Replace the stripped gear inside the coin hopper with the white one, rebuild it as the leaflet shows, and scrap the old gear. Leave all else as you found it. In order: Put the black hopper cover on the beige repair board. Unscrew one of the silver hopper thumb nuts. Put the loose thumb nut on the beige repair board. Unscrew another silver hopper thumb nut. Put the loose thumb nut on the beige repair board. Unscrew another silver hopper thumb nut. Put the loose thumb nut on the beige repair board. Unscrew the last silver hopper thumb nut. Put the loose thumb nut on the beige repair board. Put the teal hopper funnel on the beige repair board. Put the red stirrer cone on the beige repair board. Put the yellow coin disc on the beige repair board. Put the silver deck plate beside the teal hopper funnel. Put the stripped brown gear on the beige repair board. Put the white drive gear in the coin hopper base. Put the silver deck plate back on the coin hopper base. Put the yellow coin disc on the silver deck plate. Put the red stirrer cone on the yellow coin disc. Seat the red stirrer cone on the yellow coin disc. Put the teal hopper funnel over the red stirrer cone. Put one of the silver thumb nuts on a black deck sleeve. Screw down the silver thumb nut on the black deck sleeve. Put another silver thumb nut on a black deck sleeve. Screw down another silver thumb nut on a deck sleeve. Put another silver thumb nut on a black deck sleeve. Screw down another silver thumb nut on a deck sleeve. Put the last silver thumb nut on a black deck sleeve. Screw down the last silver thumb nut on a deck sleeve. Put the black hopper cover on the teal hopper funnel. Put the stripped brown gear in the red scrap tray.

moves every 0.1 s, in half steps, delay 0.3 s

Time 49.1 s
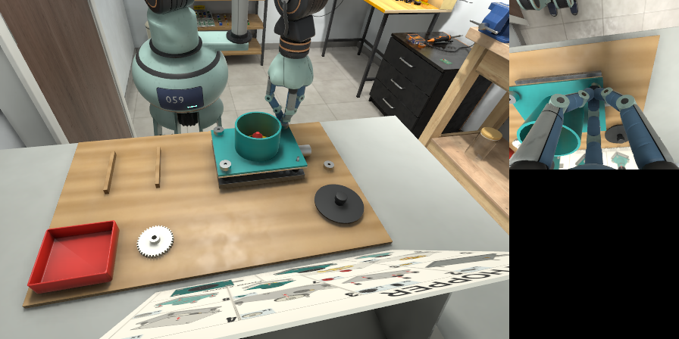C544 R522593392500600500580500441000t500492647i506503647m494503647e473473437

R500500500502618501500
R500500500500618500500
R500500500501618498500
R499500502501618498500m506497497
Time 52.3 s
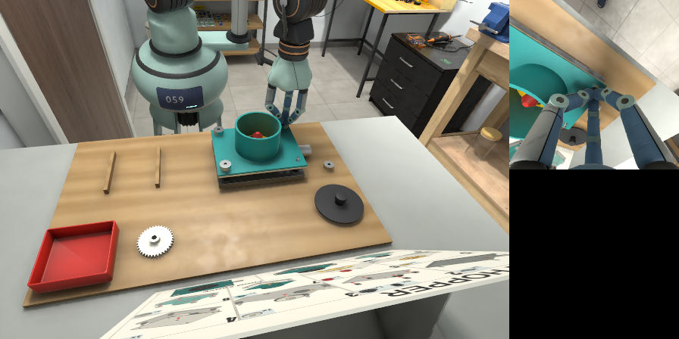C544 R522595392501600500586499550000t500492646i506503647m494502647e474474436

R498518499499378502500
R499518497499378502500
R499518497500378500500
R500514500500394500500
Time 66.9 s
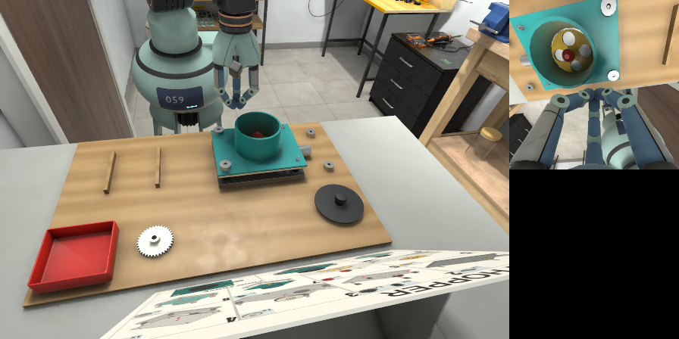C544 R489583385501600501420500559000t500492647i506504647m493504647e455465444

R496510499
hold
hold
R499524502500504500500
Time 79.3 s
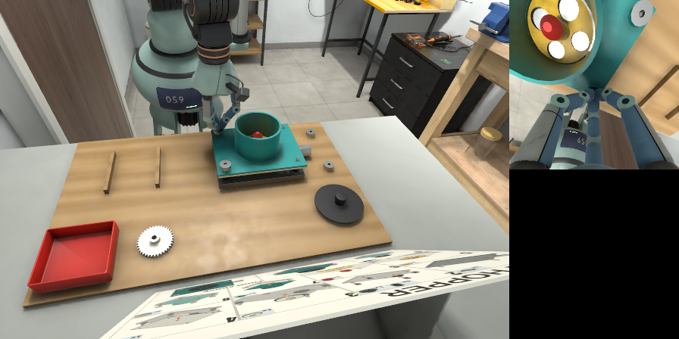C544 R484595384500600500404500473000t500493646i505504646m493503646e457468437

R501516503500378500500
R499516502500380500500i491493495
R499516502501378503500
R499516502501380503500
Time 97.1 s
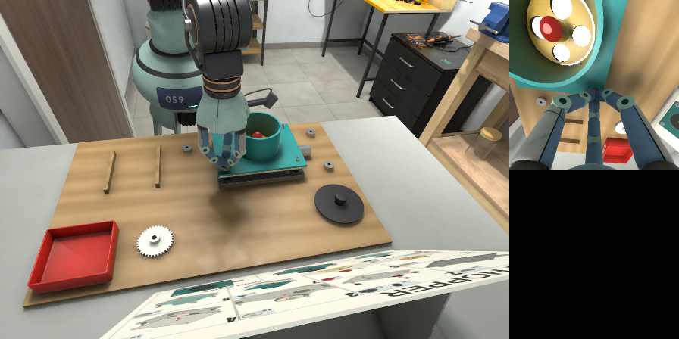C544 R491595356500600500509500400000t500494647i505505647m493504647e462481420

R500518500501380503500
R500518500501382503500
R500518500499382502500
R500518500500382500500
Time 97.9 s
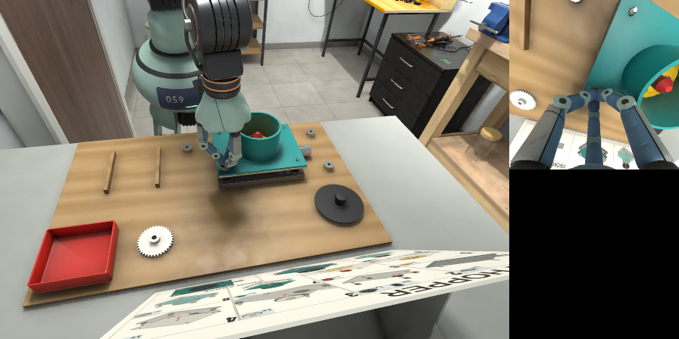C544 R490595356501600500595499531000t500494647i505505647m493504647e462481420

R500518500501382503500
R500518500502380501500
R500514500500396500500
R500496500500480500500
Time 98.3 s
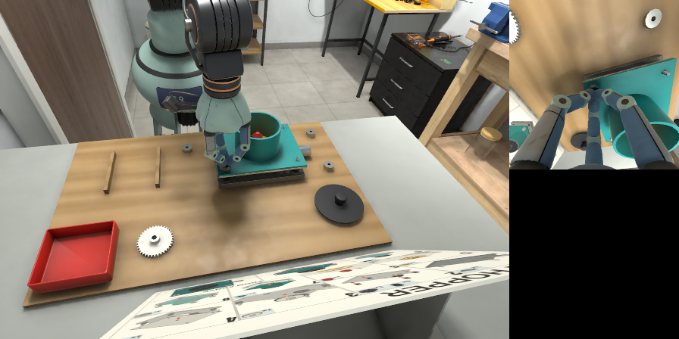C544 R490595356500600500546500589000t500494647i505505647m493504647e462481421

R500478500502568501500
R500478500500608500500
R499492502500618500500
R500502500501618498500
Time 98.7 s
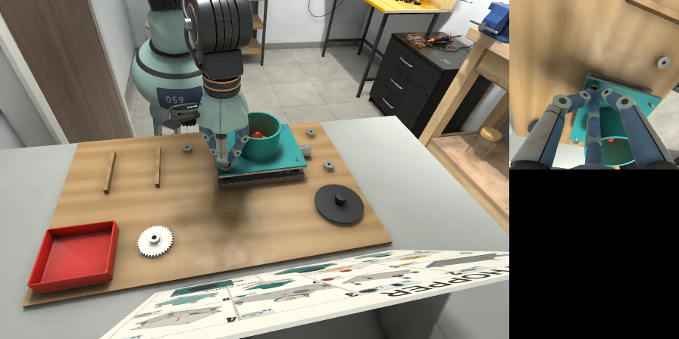C544 R490594356500600501509499600000t500494647i505504647m493504647e462481421

R501504498501620498500
R500504500500620500500
R502504501502616501500
R502504501501618498500t500505498i494495497m506497497
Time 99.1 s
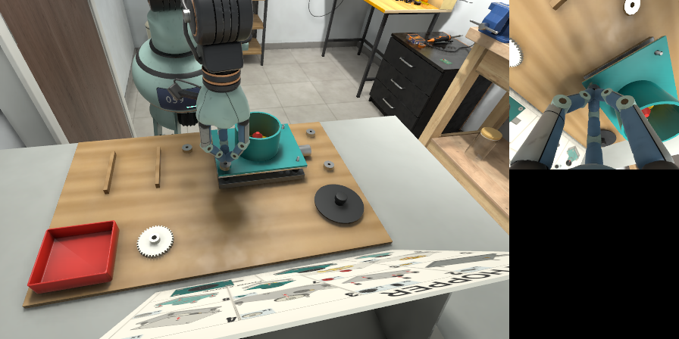C544 R490592356501600500583499556000t500494647i505504647m493504647e462480422

R500504500501620498500
R498504499500618500500i494496496m505497497
R500504500500616500500t500505497i494496496
R500504500501618498500
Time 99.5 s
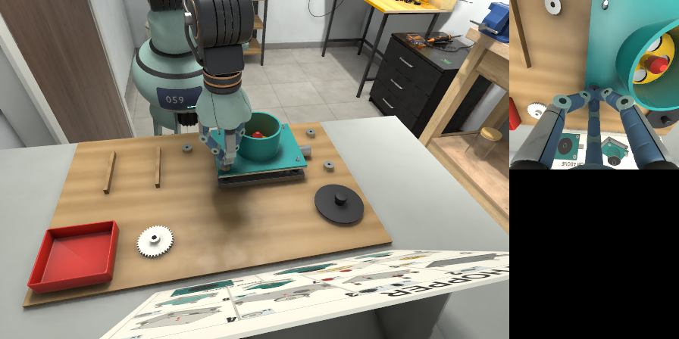C544 R491593356500600500592500460000t500493648i506504648m493504647e462480421

R500504500501620498500
R500504500503618499500
R500502500500618500500
R500500500500618500500t500504498
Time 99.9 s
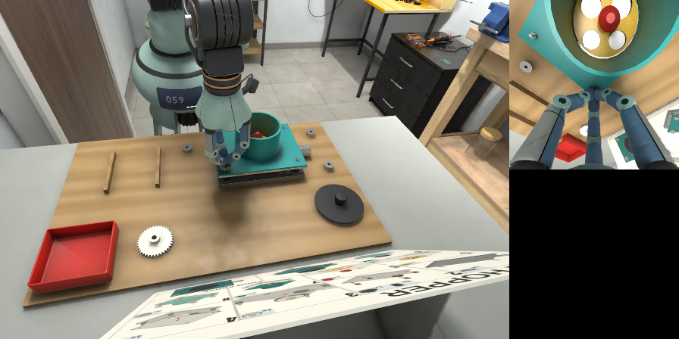C544 R490594356500600500527500404000t500493647i505504647m493504647e462480421

R500498500501620498500
R500500500501618498500
R500500500500620500500i494497497
R499500502500618500500
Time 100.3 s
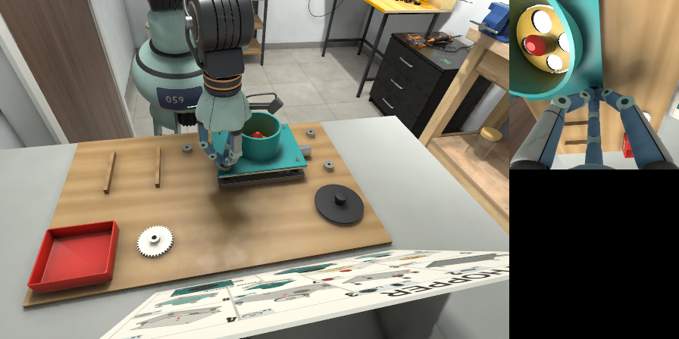C544 R491594356500600500442501418000t500493647i505504647m493504647e462480421

R500500500500620500500
R500500500501620498500
R500502500501618498500
R500500500500618500500i495497497
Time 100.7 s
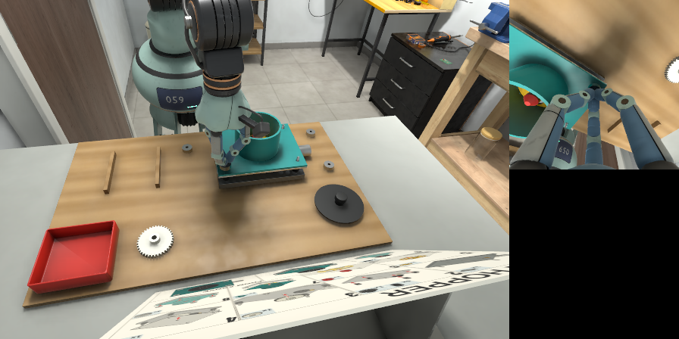C544 R490594356500600500402500483000t500493647i505505648m493504647e462480421

R500502500500602500500
R500512500500518500500
R500522500500430500500
R500518500500388500500t500504497i495497497
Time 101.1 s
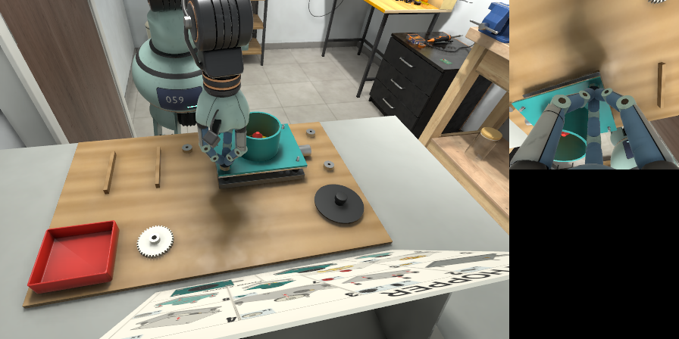C544 R491594356500600500429500571000t500493647i506505648m493504647e462480421

R500518500499382502500t500507496i491494495m509495495
R502518501501380503500t500508496m510495495
R502518501501378503500i490494495
R502516501500380500500
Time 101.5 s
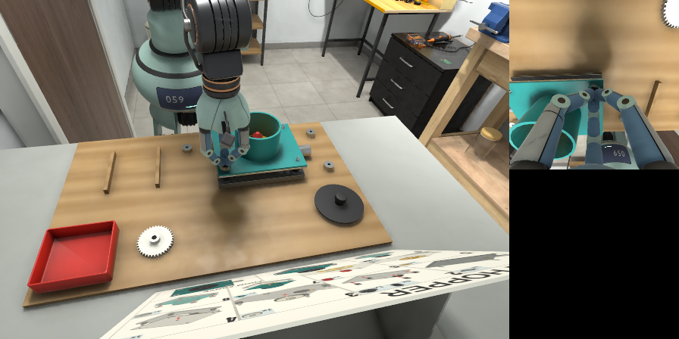C544 R490595356500600500401500513000t500493647i505504647m493503647e462481421

R499516502500378500500i490493495
R499518502501378503500
R499518502501380503500t500509497
R499518502502378501500t500509496
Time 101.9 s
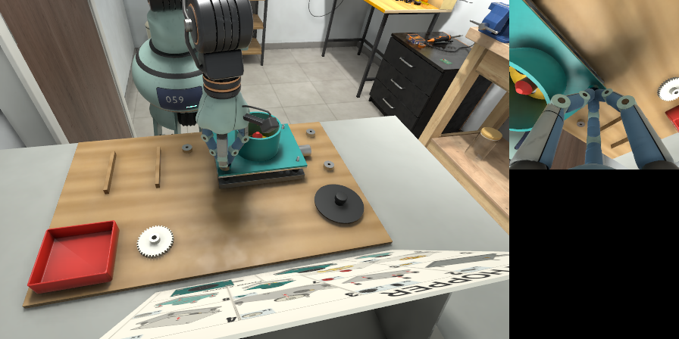C544 R491595355501600499428500430000t500493647i505505647m493503647e462481421

R499518502502380501500i490492494
R500518500501380503500
R500518500499378502500
R500518500499382502500
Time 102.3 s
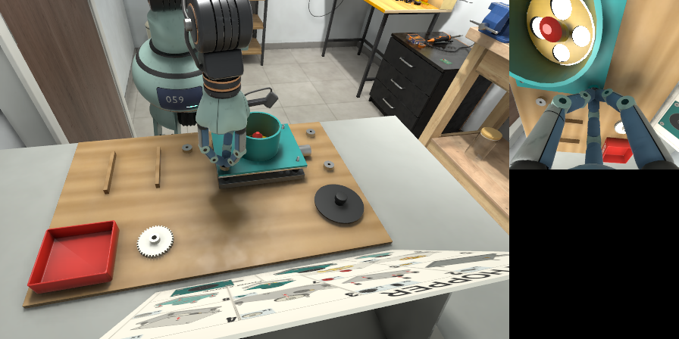C544 R491595356501600500509500400000t500494647i505505647m493504647e462481421

R500518500501378503500
R500518500501378503500
R498518499499378502500
R498518499500378500500
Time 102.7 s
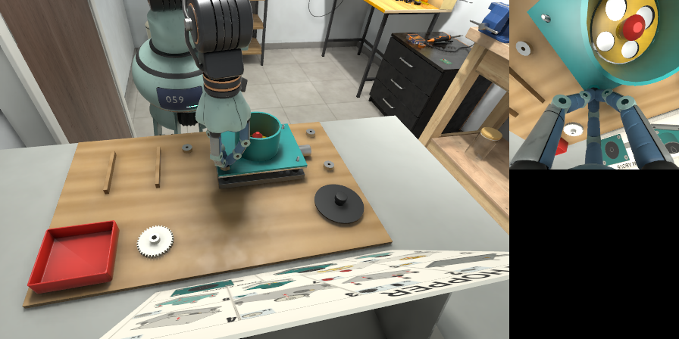C544 R491595356500600500583500444000t500494647i504505647m493503647e463481421

R500518500501378503500
R500518500499380502500
R500518500500378500500
R501518498500382500500
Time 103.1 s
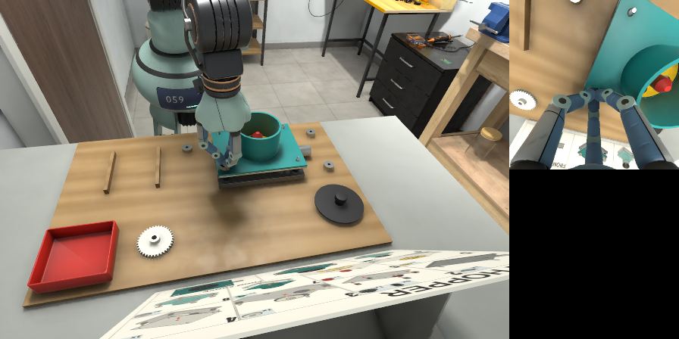C544 R491595356500600500595500530000t500494647i504505647m493503647e463481421

R501518498499380502500
R500518500499380502500
R500518500499388502500
R500518500502430501500
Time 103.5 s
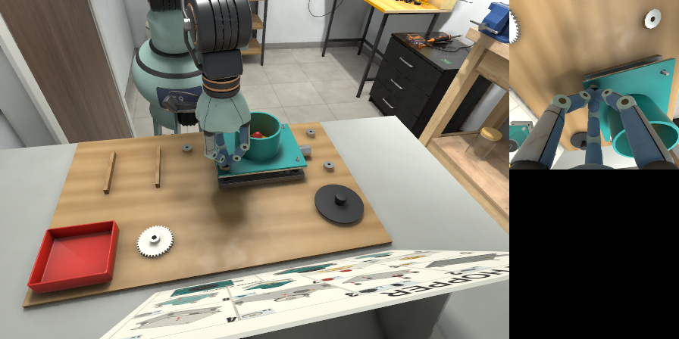C544 R490595356500600500535500594000t500494647i504505647m493503647e462481421

hold
R502518501
R502518501500498500500
hold
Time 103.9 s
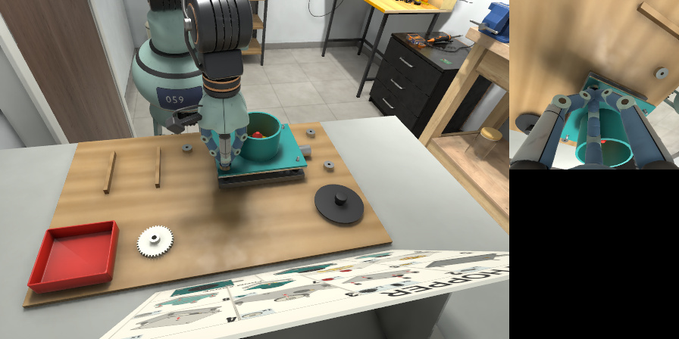C544 R490595356500600500483500599000t500494647i504505647m493503647e462481420

hold
R502496501502550501500
R502478501502600501500
R501478498500616500500
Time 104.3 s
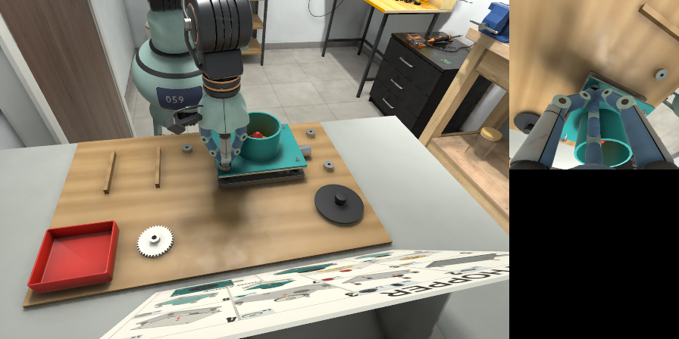C544 R490595356500600500483500599000t500494647i504505647m493503647e462481421

R498492499501618498500m510495494
R498502499501618498500
R500504500500618500500
R502504501500620500500
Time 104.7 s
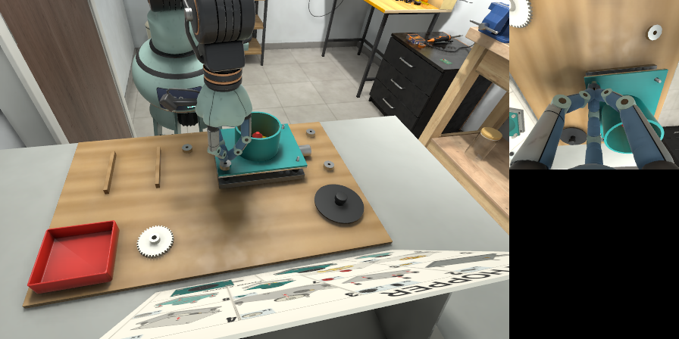C544 R491592356500600500550500587000t500494647i505504647m493504647e462480422

R502506501500618500500
R500506500501618498500t500505498i494495497m506497497
R500504500501620498500
R498504499500618500500m506498497
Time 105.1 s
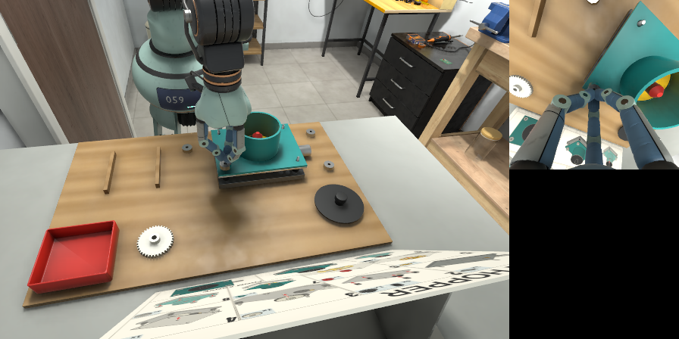C544 R491592356500600500599500516000t500494647i505504647m493504647e462480422

R500504500500620500500t500505497i494496496
R500504500501618498500
R500504500501616498500m506497497
R500502500501618498500
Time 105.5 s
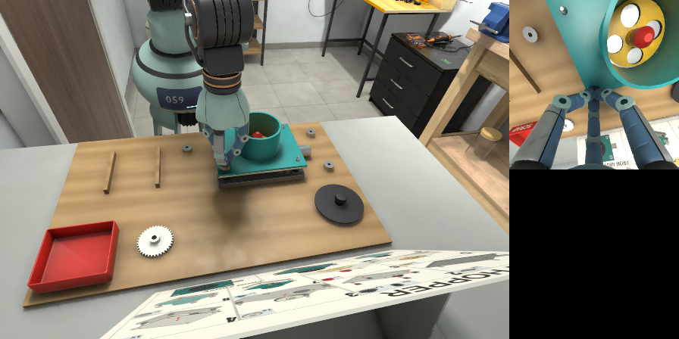C544 R491593356500600500565500424000t500493647i505505648m493504647e462480421

R500500500501618498500
R499500502500620500500t500504498
R499500502502618501500m505497497
R500500500501618498500i495496497
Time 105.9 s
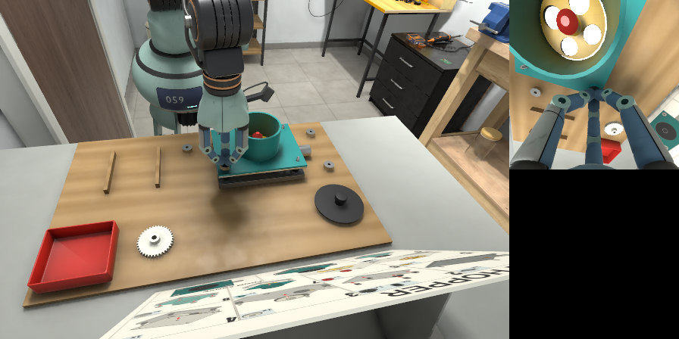C544 R491594356500600500482500402000t500493647i505505647m493504647e462480421

R501502498501618498500
R500500500500620500500
R500500500500618500500
R500500500500620500500
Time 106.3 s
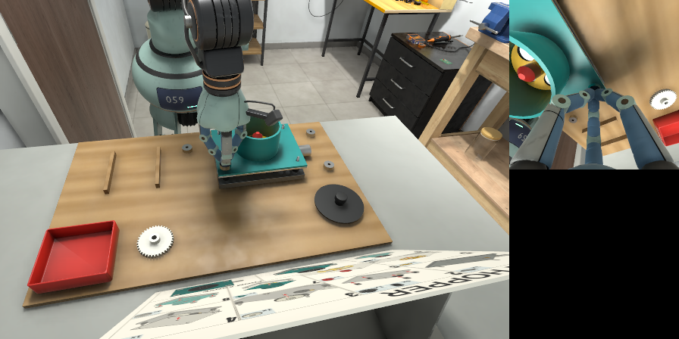C544 R491594356500600501413501451000t500493647i505504647m492504647e462480421

R500500500500618500500i495497497
R500500500500616500500
R500502500501600498500
R500512500500520500500
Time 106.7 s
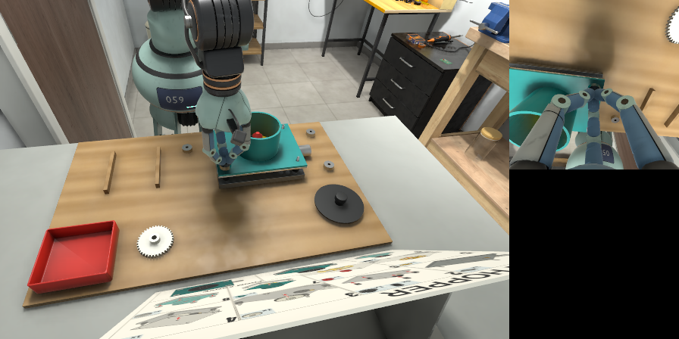C544 R490594356500600500408500538000t500493647i505505647m492504647e462480421

R500522500500430500500
R502518501500390500500
R502518501499380502500t500507496i491494495m509496495
R501518503499380502500t500508496m510495495
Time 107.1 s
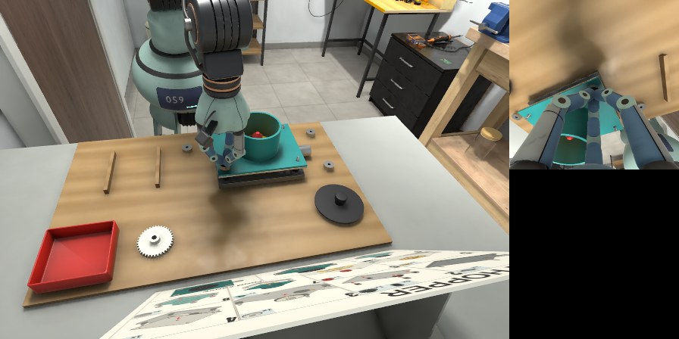C544 R490595355500600500416500554000t500493647i505505647m492503647e462481420

R499518502502376501500i491493495
R499518502502378501500
R499518502501378503500
R499518502501378503500i490493495
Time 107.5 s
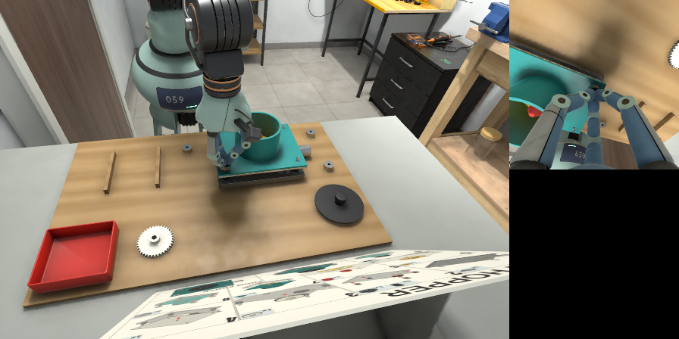C544 R491595355500600500405500469000t500494647i505505647m493503646e462481421

R499518502502380501500t500509497i490492495m510495495
R499518502502380501500
R499518502499378502500i490492494
R500518500499380502500t500508496
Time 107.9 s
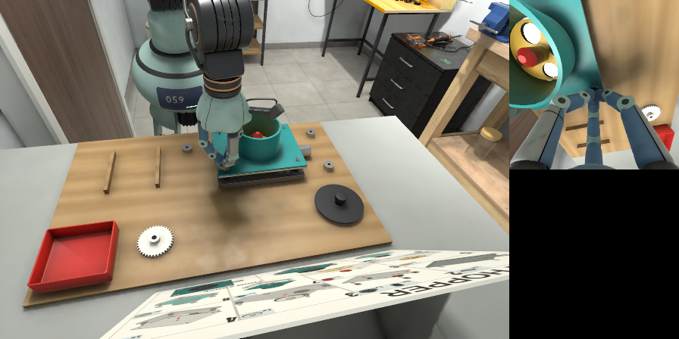C544 R491595355500600500455500411000t500494647i505505647m492503647e463481421

R498518499501380503500
R498518499501380503500
R498518499499380502500
R498518499499378502500
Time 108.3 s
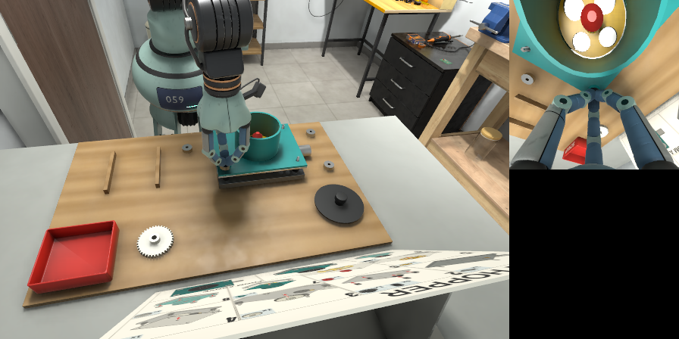C544 R491595356501600500551500414000t500494647i504505647m492504647e462481421

R498518499501380503500
R501518498501380503500
R501518498499380502500
R501518498500378500500
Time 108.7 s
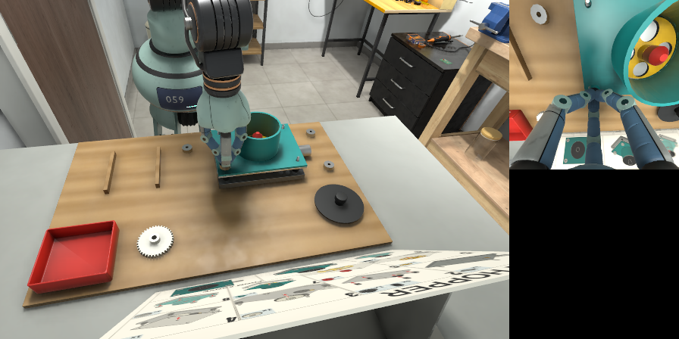C544 R491595356500600500599500487000t500494647i504505647m492504647e462481421

R501518498500380500500
R501518498499380502500
R501518498499380502500
R501518498500378500500
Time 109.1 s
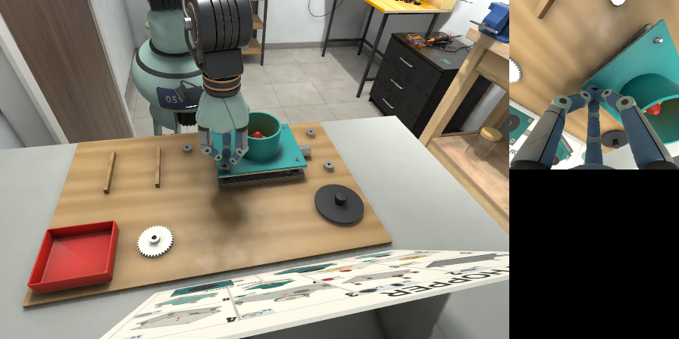C544 R490594356501600500573499569000t500494647i504505647m492503647e462481421

R502514501500394500500
R502496501500478500500
R502478501502566501500
R500478500500608500500
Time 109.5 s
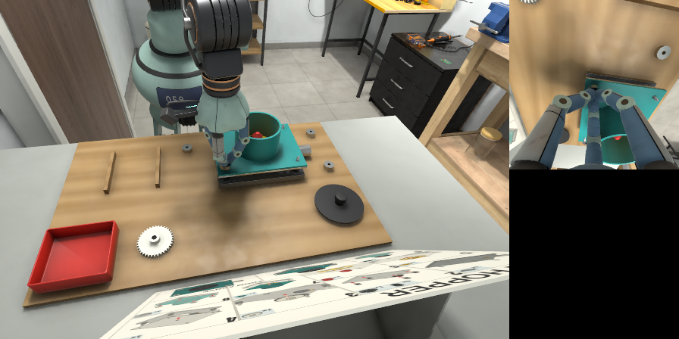C544 R490594356501600500505500600000t500494647i504505647m492503647e462481421

R500494500500616500500
R500502500501618498500
R501504498501620498500
R500504500500620500500
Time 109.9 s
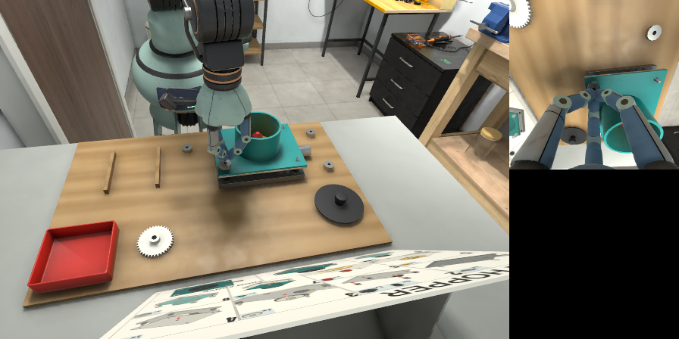C544 R490591356500600500549500587000t500494647i505505647m493504647e462479422

R500504500500618500500
R500504500501618498500t500505498i494495497m506497497
R500506500501618498500
R500506500503620499500t500504497i495495496m506498497
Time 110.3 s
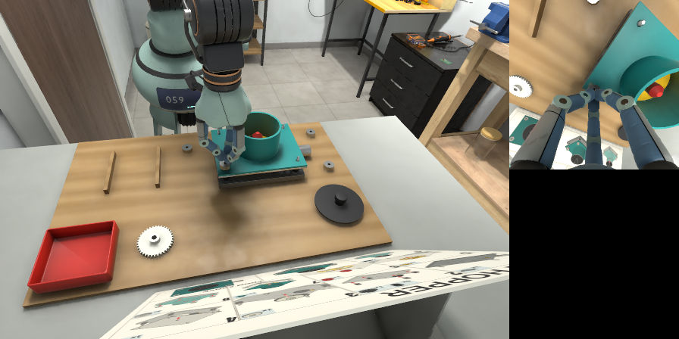C544 R491592356500600500599500515000t500494647i505505647m493504647e462480422

R500504500502618501500i495495496
R500504500500618500500
R500504500500618500500
R500502500501620498500
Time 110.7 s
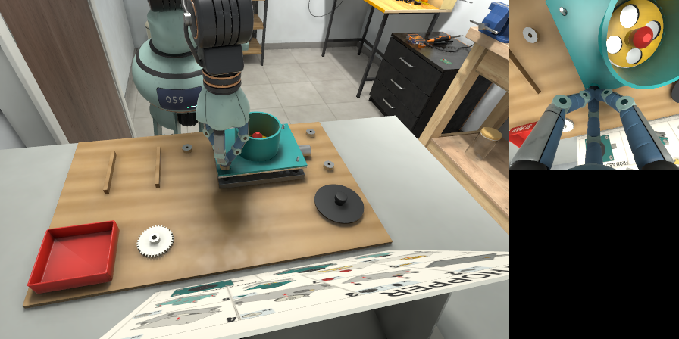C544 R491593356500600501566501425000t500493647i505505647m492504647e462480421

R500500500501618498500
R500500500500616500500
R500500500500618500500i495496497
R500500500500618500500
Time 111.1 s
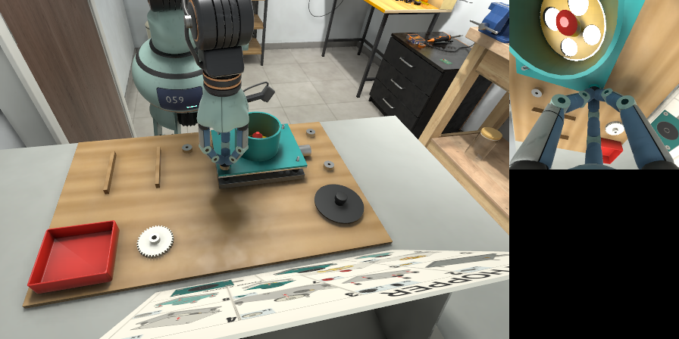C544 R491594356500600501483501402000t500493647i505505647m492504647e462480421

R500500500500618500500
R500500500500620500500
R500500500501618498500m505498497
R500500500501618498500t500504498
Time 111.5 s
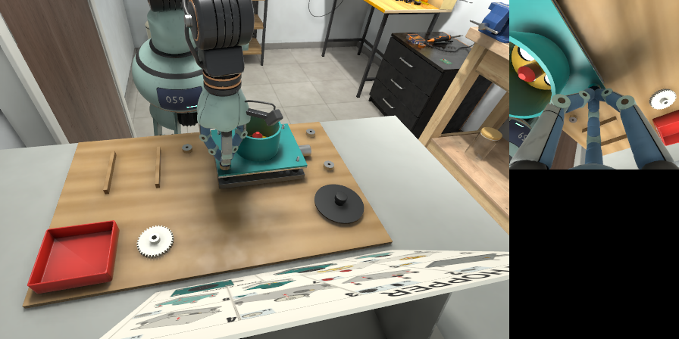C544 R491594356500600501412500452000t500493647i505505647m492504647e462480421

R500500500500618500500
R500500500500618500500
R500500500500612500500i495497497
R499500502500568500500
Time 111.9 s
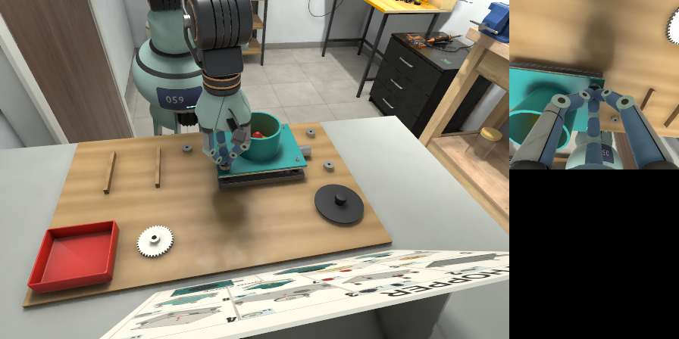C544 R491594356500600501404500527000t500493647i505505647m492504647e462480421

R500502500500524500500
hold
R500500500
R500500500500492500500
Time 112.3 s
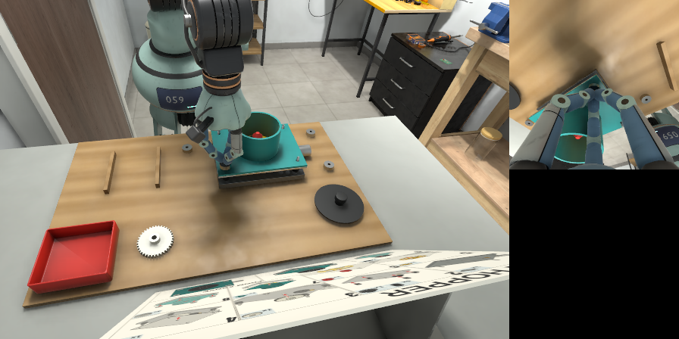C544 R491594356500600500439500580000t500493647i505505647m492504647e462480421

R500512500500450500500
R500522500500406500500
R500518500500384500500
R499518502499382502500t500507496i492494495m509495495
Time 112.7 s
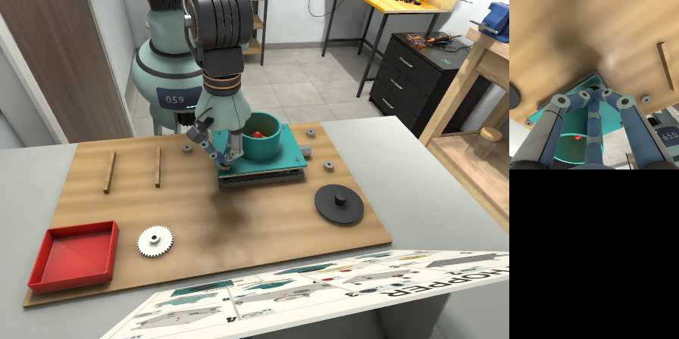C544 R491594356500600500428500569000t500493647i505505647m492504647e462481421

R499518502499380502500t500508496i491493495m510495495
R500516500501380503500
R500516500501380503500
R499516502502380501500
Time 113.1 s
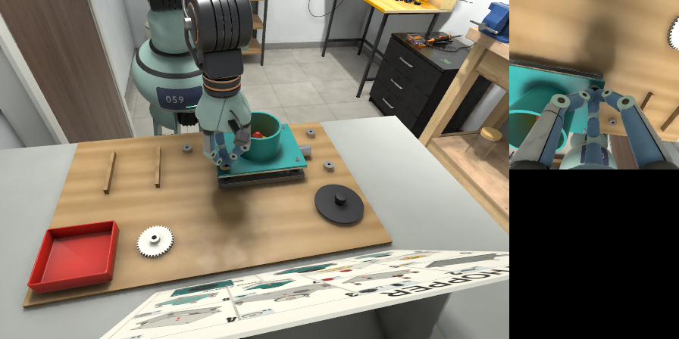C544 R490595355500600500400500501000t500493646i504505646m492503646e462481421

R499516502502380501500
R499516502501380503500t500509497i491492495m511495495
R499516502499380502500
R499518502500380500500
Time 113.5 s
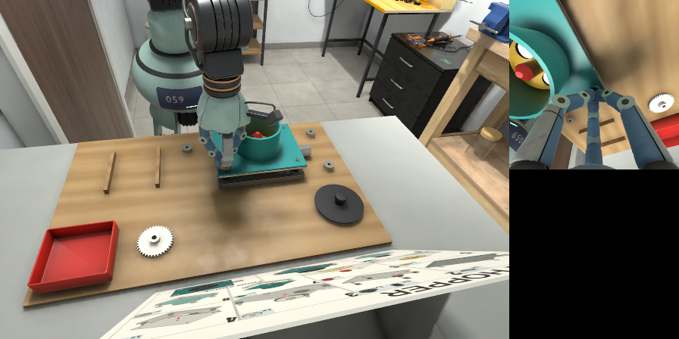C544 R491595355500600500437500423000t500493646i504505646m492503646e462481421

R500518500502380501500
R500518500501380503500
R500518500499380502500
R500518500499380502500
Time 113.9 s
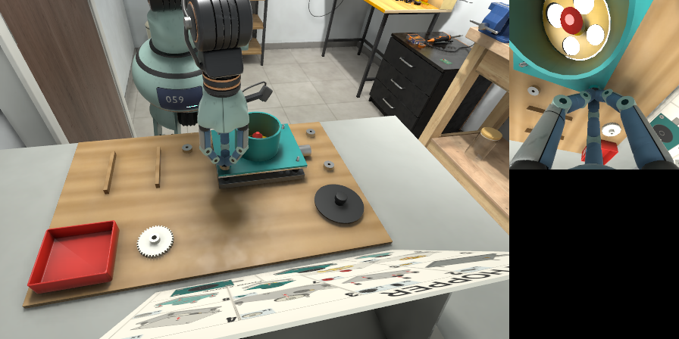C544 R491594356501600500531500405000t500494647i504505647m492503647e462481421

R498518499501380503500
R500518500501382503500
R500518500500382500500
R500518500500380500500
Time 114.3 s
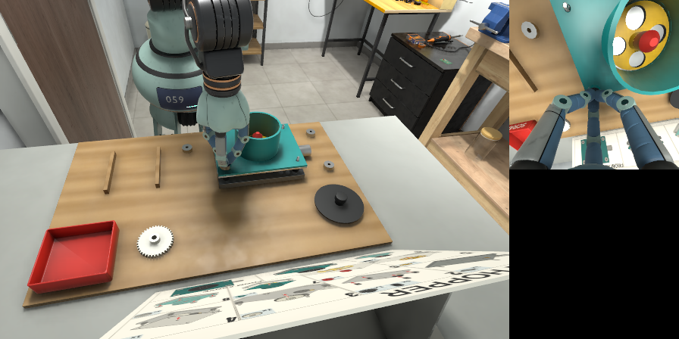C544 R491594356500600500594500466000t500495647i504505647m492503647e462481421

R500518500499382502500
R500516500499396502500
R500504500502474501500
R500492500502550501500t500507496
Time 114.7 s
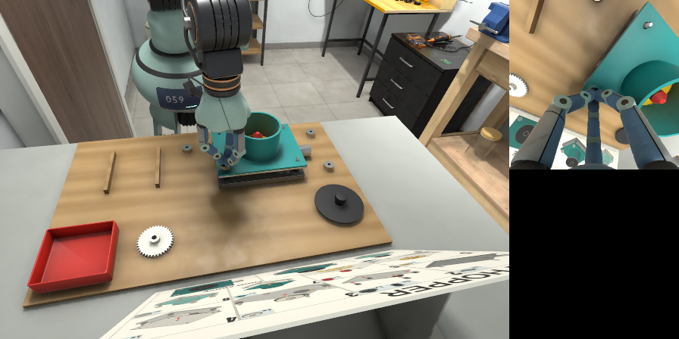C544 R490594356501600500591499542000t500495647i504505647m492503647e462481421

R500490500500552500500t500502497i497496496m505498496
Rt500491499i508502499m495504499
R500500500500504500500t500484499i515507499m488508499
Rt500485500i515507500m488508500
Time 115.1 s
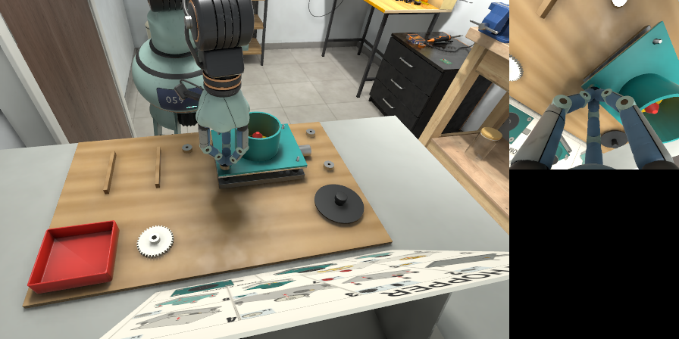C544 R491593356500600500589500546000t500493647i505505647m492503647e462480421

Rm491506501
hold
hold
R500502500
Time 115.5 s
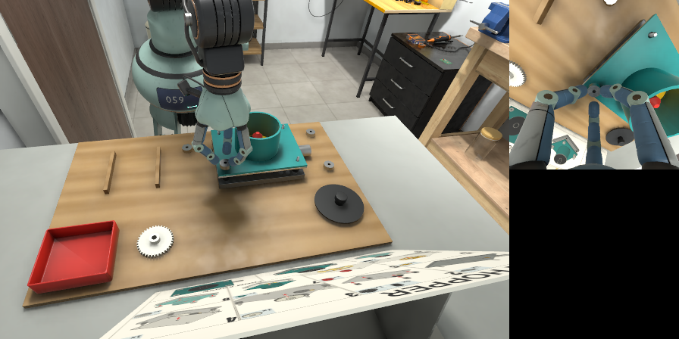C544 R491593356500600500590500544028t500477646i519511646m481511646e462480421

R500510500
R500518500
R500520500
R500516500
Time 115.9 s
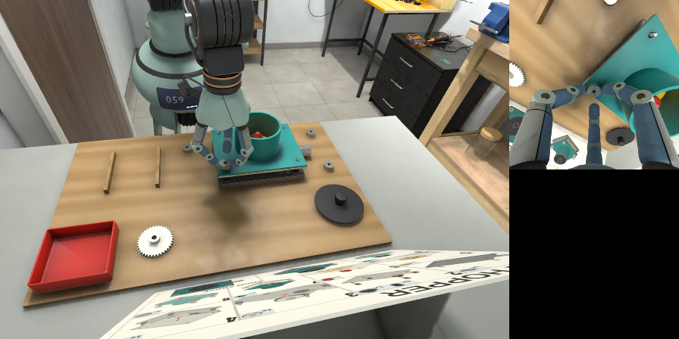C544 R491594356500600500590500544031t500476646i521512646m480512647e462480421

hold
hold
hold
R500502500t500504500i496498500m504497500
